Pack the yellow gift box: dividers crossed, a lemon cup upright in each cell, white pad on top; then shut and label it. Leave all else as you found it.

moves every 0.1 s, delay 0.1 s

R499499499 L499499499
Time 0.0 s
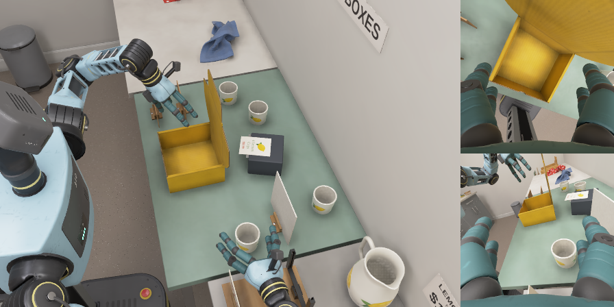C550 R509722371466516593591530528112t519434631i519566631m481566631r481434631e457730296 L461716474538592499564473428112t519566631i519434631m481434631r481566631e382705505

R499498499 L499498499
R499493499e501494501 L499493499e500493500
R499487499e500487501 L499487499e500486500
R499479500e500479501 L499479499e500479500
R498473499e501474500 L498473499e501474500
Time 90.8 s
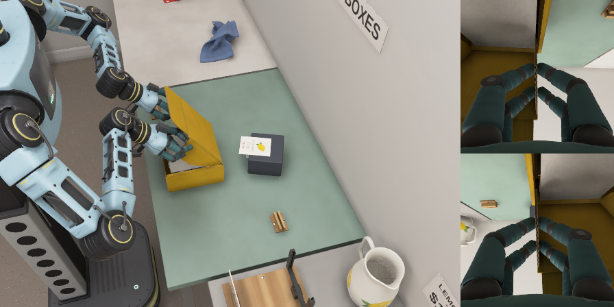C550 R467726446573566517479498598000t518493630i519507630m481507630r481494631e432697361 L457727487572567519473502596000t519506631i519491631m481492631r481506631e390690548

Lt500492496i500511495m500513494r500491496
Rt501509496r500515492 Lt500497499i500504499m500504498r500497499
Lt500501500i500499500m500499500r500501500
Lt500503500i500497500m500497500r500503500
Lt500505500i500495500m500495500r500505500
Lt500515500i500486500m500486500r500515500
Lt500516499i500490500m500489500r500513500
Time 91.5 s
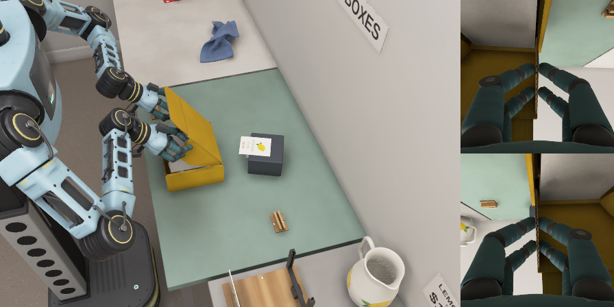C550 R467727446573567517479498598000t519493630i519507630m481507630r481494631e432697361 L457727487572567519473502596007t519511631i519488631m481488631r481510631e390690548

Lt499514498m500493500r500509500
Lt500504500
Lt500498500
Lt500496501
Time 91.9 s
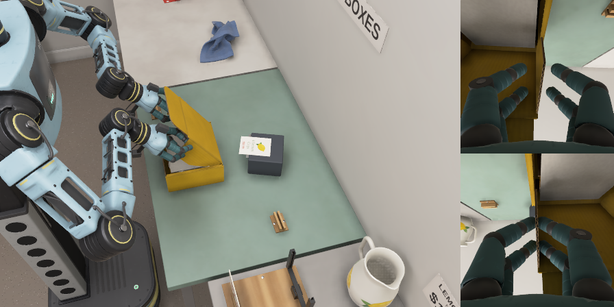C550 R467727446573567517479498598000t519493630i519507630m481507630r481494631e432697361 L457727487572567519473502596029t519524631i519479631m481479631r481521631e390690548

hold
L498499499
L490492497
L482485495499500501500t500501500i500499500m500499500r500501500
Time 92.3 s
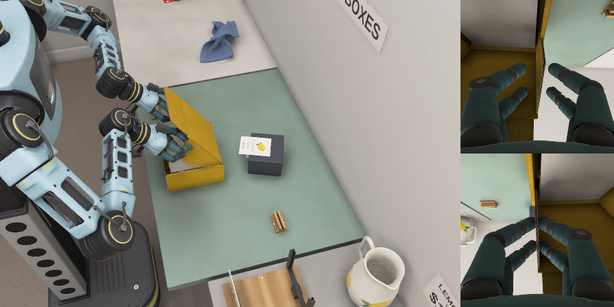C550 R467727446573567517479498598000t519493630i519507630m481507630r481494631e432697361 L456726487572567519473502596026t519521631i519479631m481479631r481521631e390690548

L479482493497500507500
L481485493493500514500
L483487492487500522500
L483487492481499528500e506493504
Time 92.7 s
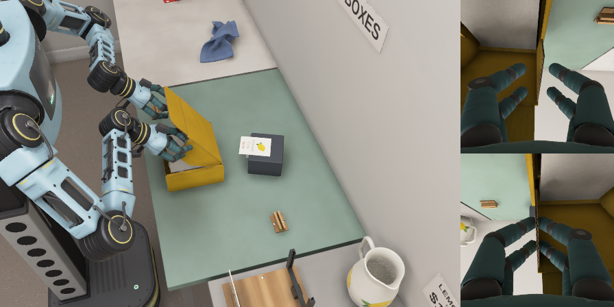C550 R467727446573566517479498598000t519493630i519507630m481507630r481494631e432697361 L449721484562578513473505596028t519522631i519478631m481478631r481522631e391690548

Re504498501 L480482492476498532500
L477475493471497533500
L476466493465494532500
L477458494460491530500
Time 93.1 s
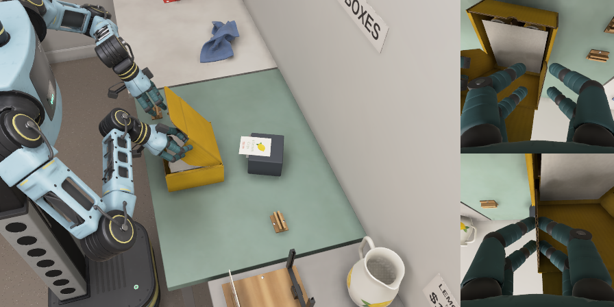C550 R467727446573566517479498598000t519493630i519507630m481508630r481494631e433696361 L441714481528595487464523590028t519522631i519478631m481478631r481522631e390687551

L482451496456487527500
L489448499453483524500
L500452504451479520500
L510461510451475517500e452509505
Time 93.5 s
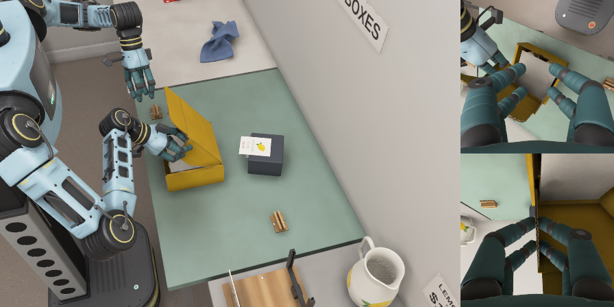C550 R467727446573566517479498598000t519493630i519507630m481507630r481494631e433696361 L436697480506580441438550561028t519522631i519478631m481478631r481522631e380686556

L522479518453472513500e447516497
L529498525456470509500e447523486
L531519528463471506500
L528532528470475504500
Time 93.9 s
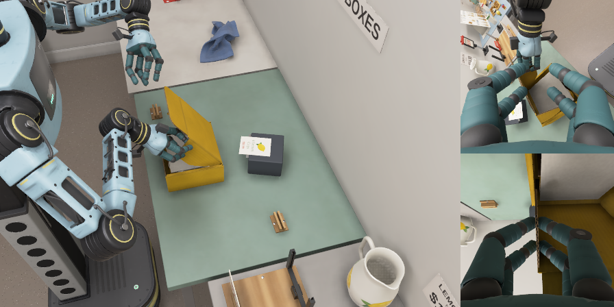C550 R467727446573567517479498598000t519493630i519507630m481507630r481494631e433696361 L444691485519546413420558513028t519522631i519478631m481478631r481522631e363693553

L521533522479481503500
L514527515487487501500
L507516508494492501500
hold
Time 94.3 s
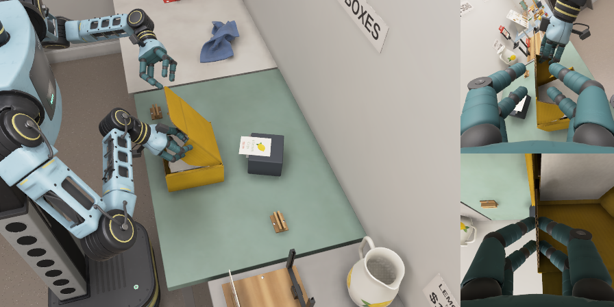C550 R467727446573567517479498598000t519493630i519507630m481507630r481494631e433696361 L451701492537525410418555482028t519522631i519478631m481478631r481522631e355699546

hold
hold
Rt500509497m501485493
Ri501485493m501483492r501517491 L500500498500500499500
Rt500511496i501484492m501482491r501518490 L503502493500502498500
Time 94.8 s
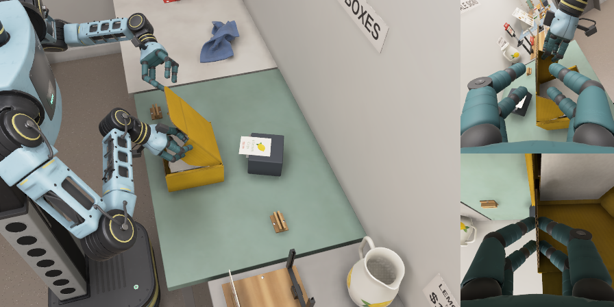C550 R467727446573566517479498598000t519493630i519507630m481507630r481494631e433696361 L452702492539525411418554480028t519522631i519478631m481478631r481522631e355699546

Rt500511495i501484492m501482490r501518490 L506504486500503497500
Ri501483492m501482490r501518490 L507505483500503497500
L507504483
L506503485
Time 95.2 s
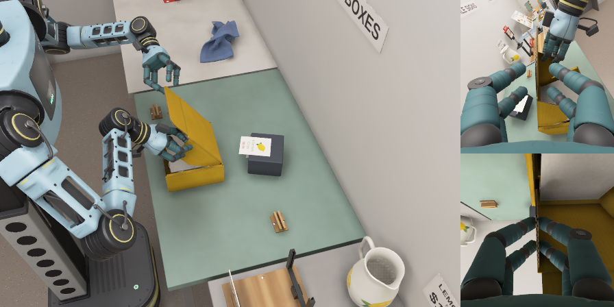C550 R467727446573567517479498598000t518493630i519507631m481507630r481494631e433696361 L454703488537523410420557482028t519522631i519478631m481478631r481522631e358702544

Rt500508497i501487494m501486493r501514493 L505503487t500495500i500505500m500506500r500495500
Rt500503499i500496498m500495498r500505498
Rt500499500i500501500m500501500r500499500 Lt500495500
Rt500497500i500503500m500503500r500497500 Lt500495500i500504500m500506500r500495500
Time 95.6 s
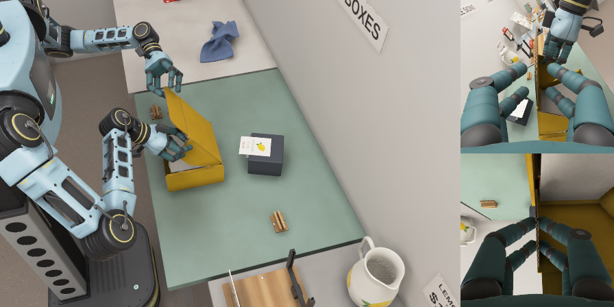C550 R467727446573567517479498598000t518493631i519507631m481508631r481493631e433696361 L455704484536523410420557482021t519518631i519481631m481483631r481518631e360703543

Rt500495500i500505500m500505500r500495500 Lt500495500i500504500m500506500r500495500
Rt500487500i500514500m500514500r500486500 Lt500495500i500504500m500506500r500495500
Rt500486500i500512500m500511500r500487500 L499499499t500494500i500504500m500506500r500495500
Rt500490500r500491500 Lt500495500i500504500m500501500r500495500
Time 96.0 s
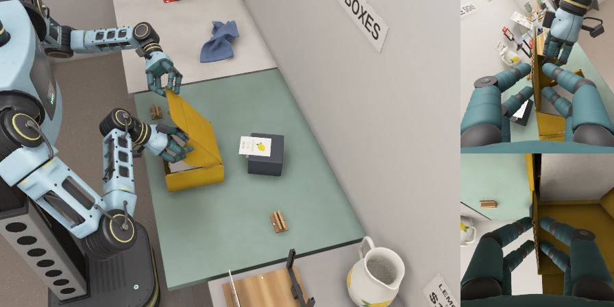C550 R467727446573567517479498598021t518481631i519518631m481518631r481482631e433696361 L456704484537523410420557482010t519512631i519486631m481488632r481513631e360703543

Rt500498500m500503500 Lt500494500i500505500r500495500
Ri500501500 Lt500494500i500505500m500499499r500495500
R498498499 Li500499500r500495500
R491492497 Lt500499499i500502499m500503499r500499499
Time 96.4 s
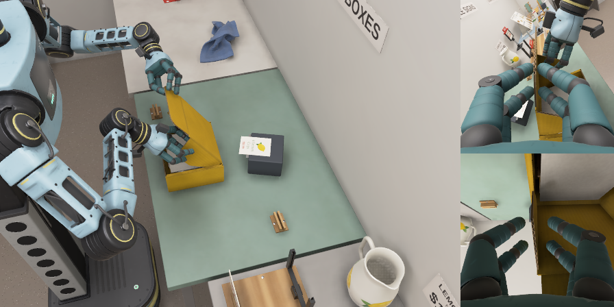C550 R467727446573567517479498598026t518478631i519521631m481521631r481479631e433696361 L455704484537523410420557482001t519506632i519489631m481488631r481507631e360703543

R484485495499499500500 Lt500495497i500509496m500511496r500493496
R483482493496494501500 Lt500491495i500518492m500518493r500487493
R487483492492488503500 Lt500488494i500520490m500520491r500483491
R495486491485478505500 Lt500489494m500518491
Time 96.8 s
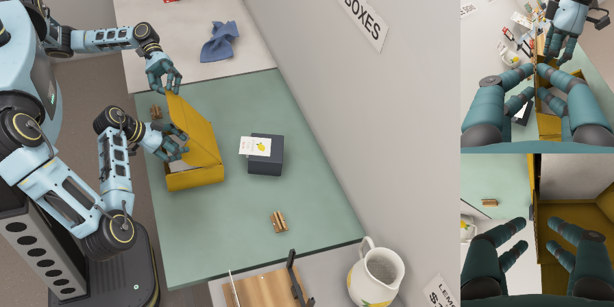C550 R462722445571568519473502596026t518479631i519521631m481521631r481479631e434695359 L456704484537523410420557482000t519505631i519491630m481491631r481505630e360703543

R500489490479469507500 Li500518491
R503490489475461508500
R503490489473458509500
R502490489472456510500
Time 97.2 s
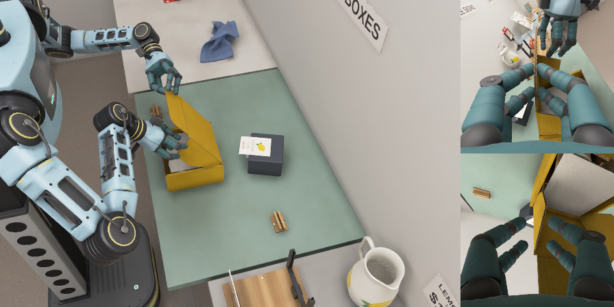C550 R462718441554581524435522573026t518479631i519521631m481521631r481479631e439684352 L456704484537523410420557482000t519505630i519491630m481492631r481505630e360703543

R501489489472456510500t500494500i500507500m500507500r500494500 L498500500501500499500
R502489488472456510500t500483500i500517500m500517500r500483500 L496501499502501495500
R501488487472456510500 L494503499504501490500
R502487487474459509500i500512500m500512500 L491506498506502484500
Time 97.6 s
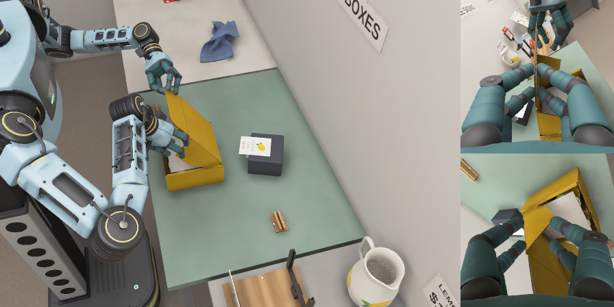C550 R463716438534592519408528528045t518469631i519530631m481530631r481470631e445674352 L455705484537524410422560483000t519504630i519491630m481492631r481505630e359703542

R501487490477465508500 L489508498508503480500
R500491494485477505500 L487512497510503474500
L487514497512503468500
R499499499498497501500 L487518497514503464500
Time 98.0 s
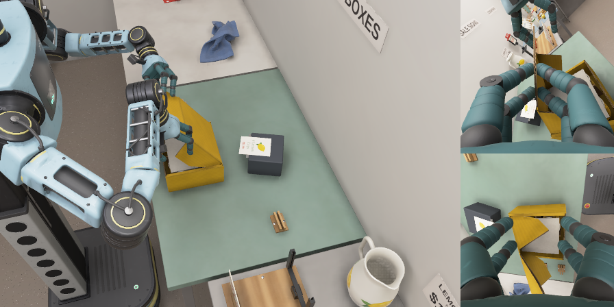C550 R463712434520598506404521484060t518462631i519538631m481538631r481462631e449669355 L451708483541521411444583493000t519504630i519490631m481492630r481506630e352705539

R499500499 L488520497515502461500
L491521498515502461500
R500500500500500500500 L493520498515501463500
L496518499514500468500
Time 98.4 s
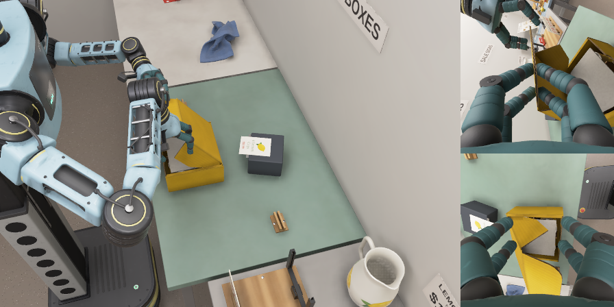C550 R463712434520598506403520483060t518462631i519538631m481538631r481462631e449669355 L448714482547515413482598507000t519504630i519490631m481492630r481506630e345707530

R499499502 L497516499512499473500
R497497513498498503500 L499512499509499479500
R495495527496496505500 L499510500507499484500
R493494541496496508500 L500506500505500490500
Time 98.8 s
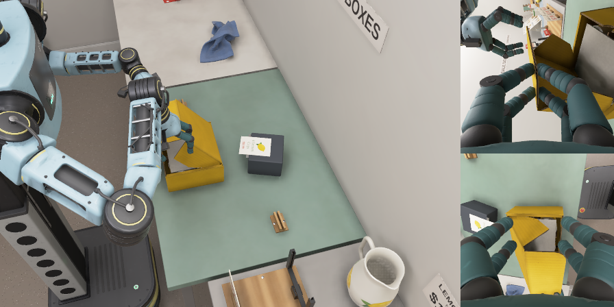C550 R462711438517599504403517481060t518462631i519538631m481538631r481462631e451670360 L447720482552510415515597520000t519504630i519491630m481492630r481506630e342709524

R492494549497497508500e518496554 Lr500482490
R490495551498499508500e516488554
R491495548498500507500
R492496539499500506500
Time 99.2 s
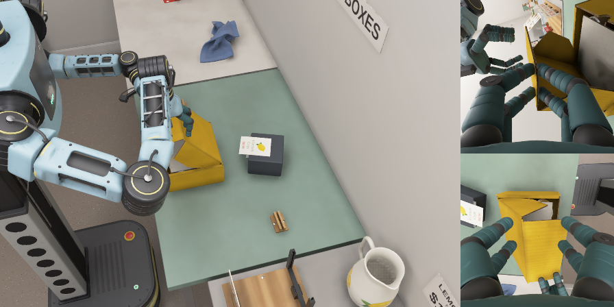C550 R460710455507600500403507478060t518462631i519538631m481538631r481462631e457667379 L447721482552509415519596522000t519504630i519491630m481492630r481506630e342709524

R494497528500500504500
R497498515500500502500
hold
Lt500490495
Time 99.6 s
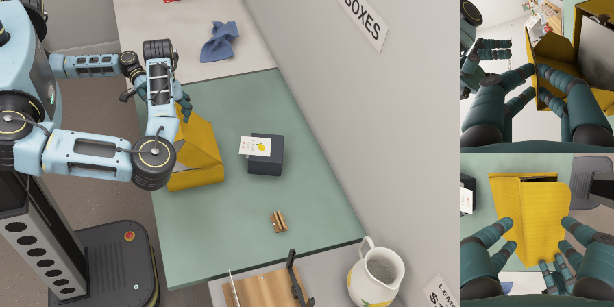C550 R458709462503600499402502478060t518462631i519538631m481538631r481462631e458667387 L447721482552509415519596522000t519504630i519491630m481492630r481506630e342709524

hold
hold
R500507499501500501500
R500514498
R500518498
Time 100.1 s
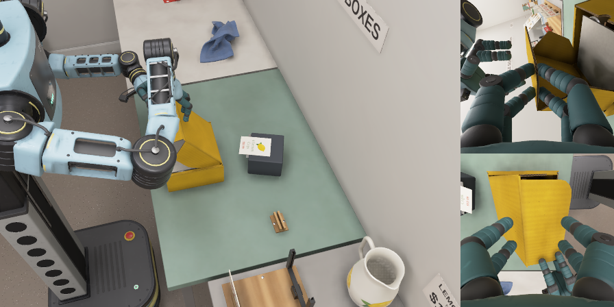C550 R458710462502600500402502478060t518462631i519538631m481538631r481462631e458668387 L447721482552509415519596522000t519505630i519491630m481492630r481506630e342709524

R499516498501500500500
R499514499
R499511499 Lt500493497i500513494m500513494r500486493
Lt500498499i500505498m500504498r500495498
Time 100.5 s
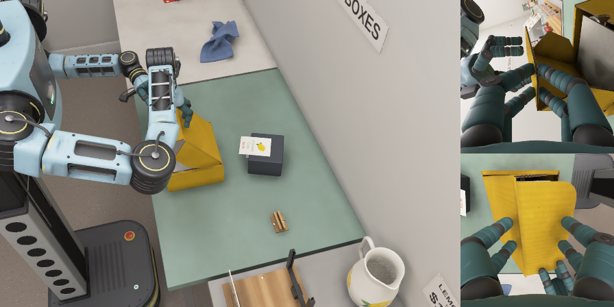C550 R458716462502600501402502478060t518462631i519538631m481538631r481462631e457670386 L447721482552509415519596522000t519505630i519491630m481492630r481506630e342709524

Lt500501500i500499500m500499500r500501500
Lt500503500i500497500m500497500r500503500
Lt500505500i500495500m500495500r500505500
Lt500509500i500493500m500493500r500508500
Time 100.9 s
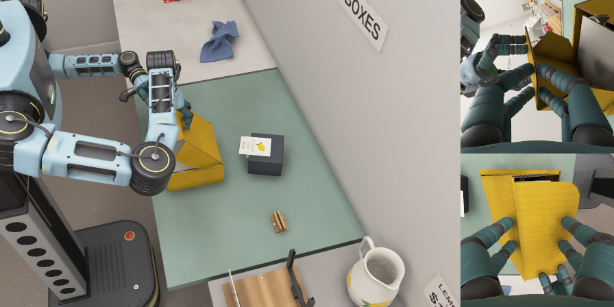C550 R458717462502600501402502478060t518462631i519538631m481538631r481462631e457671386 L447721482552510415519596523003t519507630i519488631m481489631r481508631e342709524

Li500493500
Li500497500m500498500
L498499500i500501500
L496500507
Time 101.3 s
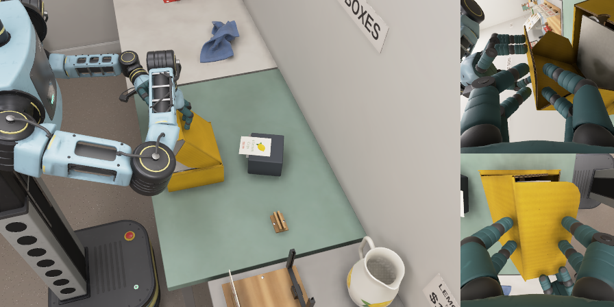C550 R458717462502600501402502478061t518462631i519539631m481538631r481462631e457670386 L447721482552510415519596523017t519515631i519482631m481484631r481515631e342709524

L493500516
L490500524
R499501500 L488500528
R499502499501500498500i500499500 L487501531
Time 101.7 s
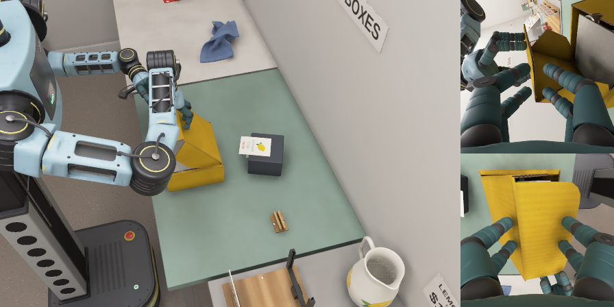C550 R458717462501600501402502478061t518462631i519539631m481538631r481462631e457670386 L445721489552510415519596523015t519515631i519484631m481485631r481516631e340708526

R499503499502500495500 L486501532
R499504499502501492500 L488501528
R499506499502501491500 L491500520
R498507499502500490500 L496500511
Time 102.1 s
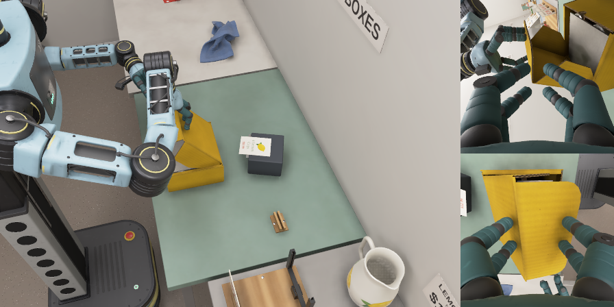C550 R458718462509600502403509479061t518462631i519539631m481539631r481462631e457671385 L441721500552510415519596523015t519515631i519484631m481485631r481516631e338706528

R498508499503500490500i500498500
R499511499503500490500
R500513499502500491500
R502515500
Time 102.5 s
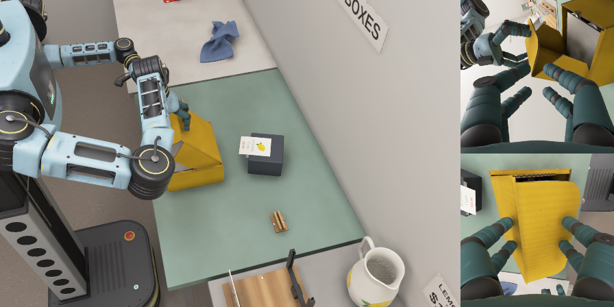C550 R458721462519598505404520479061t518462631i519539631m481539631r481462631e456672383 L441721501552510415519596523015t519515631i519484631m481485631r481516631e338706529

R505515501500500499500
R508515501500500504500i500498500m500499500
R509515502499500508500
R509514501498500509500i500497501m500499501
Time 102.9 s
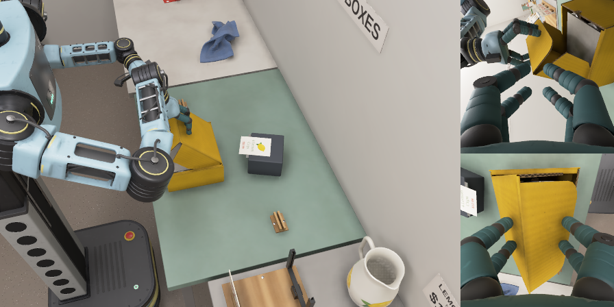C550 R461727462518598504404518479061t518461631i519539631m481539631r481462631e456674384 L441721501552510415519596523015t519515631i519484631m481485631r481516631e338706529

R507513501498500507500
R503512500500500502500
R498510499501500497500m500498500
R495509498502500494500m500497500
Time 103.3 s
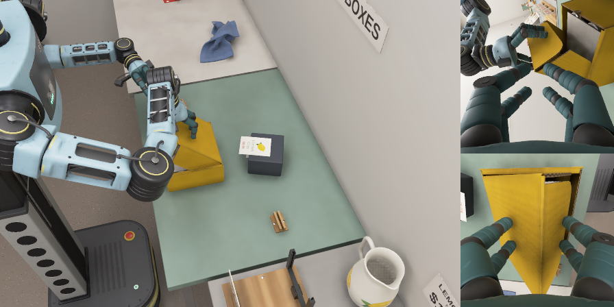C550 R462731463513599503403514479061t518461631i519539632m481539632r481461631e455675385 L441721501552510415519596523015t519515631i519484631m481485631r481516631e338706529

R493508498502500493500
R493507498502500493500t501501500
R494506498502500493500i500497499
R494505498502500494500i500497499m500498499r500501500
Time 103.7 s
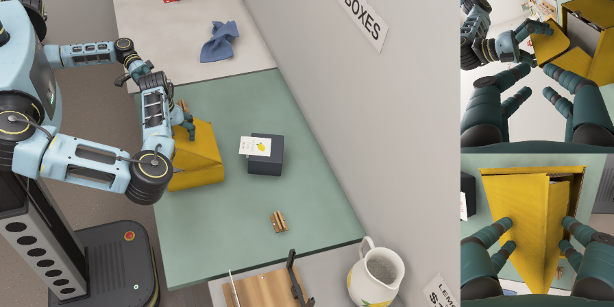C550 R460733463522597505405522479061t519461631i519538632m481539632r481461631e454676383 L441721501552510415519596523015t519515631i519484631m481485631r481516631e338706529

R495504498501500495500r500502500
hold
R498501499t500502501
Rr500503500
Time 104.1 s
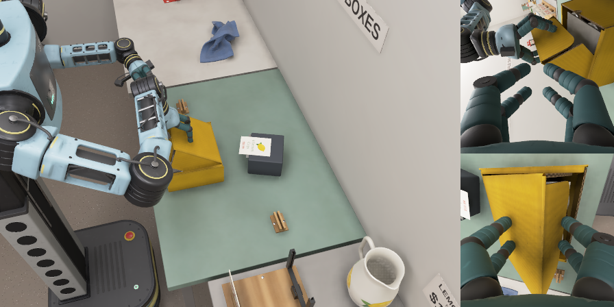C550 R459734462526596506406527479061t519460631i519538631m481538631r481460631e454677383 L441721501552510415519596523015t519515631i519484631m481485631r481516631e338706529

hold
Rt499501500i500497500m500497500
R499501499t499504499i500492500m500492500r500508500
R498504499501500499500t500506499i500490499m500490499r500510499
R496508498501500498500
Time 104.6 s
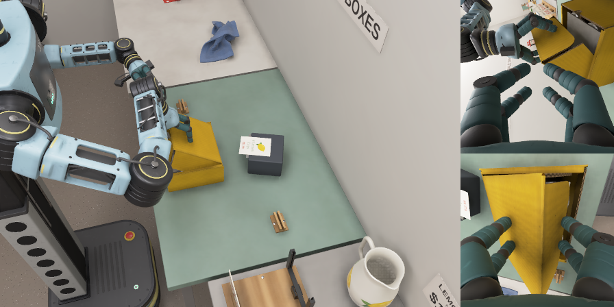C550 R459735462526596506406527480058t518461631i519535631m481535631r481461631e454677383 L441721501552510415519596523015t519515631i519484631m481485631r481516631e338706529

R494511498501500497500i500494499m500494499
R493512498501500496500t500503500i500497500m500497500r500507500
R494511498501500496500t500501500i500499500m500500501r500504500
R494510498501500496500i500501500m500501500r500502500
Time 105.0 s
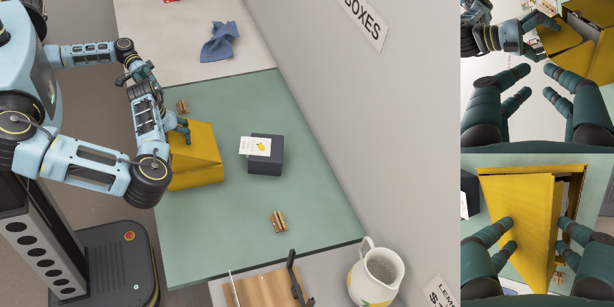C550 R458738462531595507407532480054t519463631i519533631m481533631r481463631e453679383 L441721501552510415519596523015t519515631i519484631m481485631r481516631e338706529

R495508498501500497500t500499500i500501500m500501500r500501500
R494506498i500501500m500501500r500501500
R492502497500500500500r500501500
R489499496499500502500r500501500
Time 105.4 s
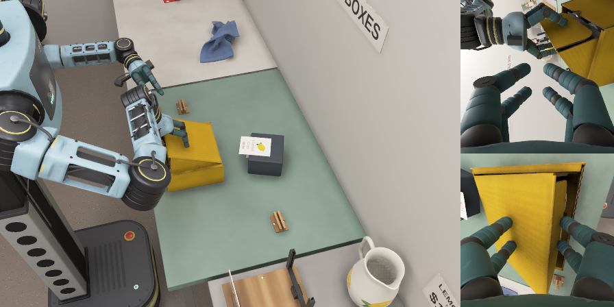C550 R456740462534594508408535480060t519460631i519536631m481536631r481461631e452680383 L441721501552510415519596523015t519515631i519484631m481485631r481516631e338706529

R487500495499500500500t500501500i500499500m500499500
R485504495501500496500t500505500i500495500m500495500r500508500
R485508496t500506500i500493499m500493499r500509500 L498499499
R487512496t500506500
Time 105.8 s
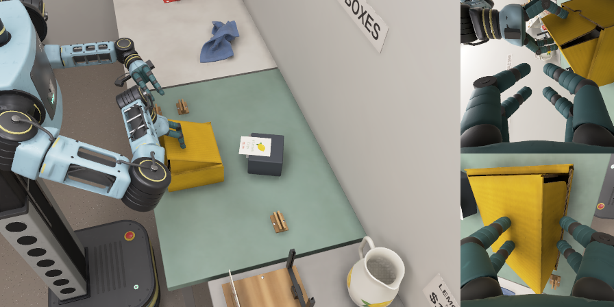C550 R452741460536593508409537480056t519461631i519533631m481533631r481462631e452682383 L441721501552510415519596523015t519515631i519484631m481485631r481516631e338706529

R490514497t500505500i500496500
R493516498m500498500
R495515498t500503500
R496515498
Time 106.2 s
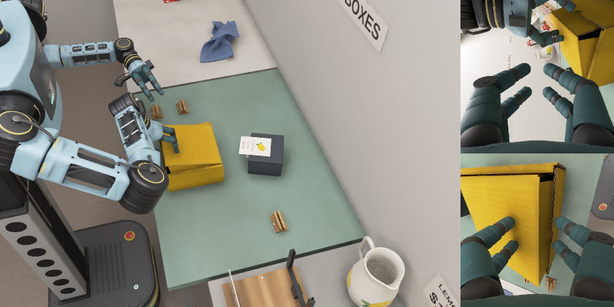C550 R449746460537593508409538480049t519465631i519530631m481530630r481465631e450684383 L441721501552510415519596523015t519515631i519484631m481485631r481516631e338706529

R496514498i500501500m500501500
R497513499t500498500i500507500m500507500r500498500
R498510499
R499508499
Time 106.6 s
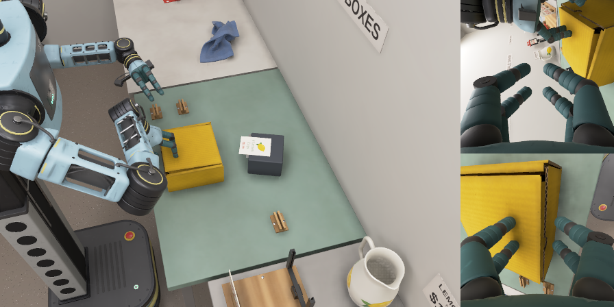C550 R448751460537593508409537480052t519464631i519532631m481532630r481465631e449686383 L440721501552510415519596523015t519515631i519484631m481485631r481516631e338706529

R499506499t500499500
Ri500502500r500499500
R500503499
hold
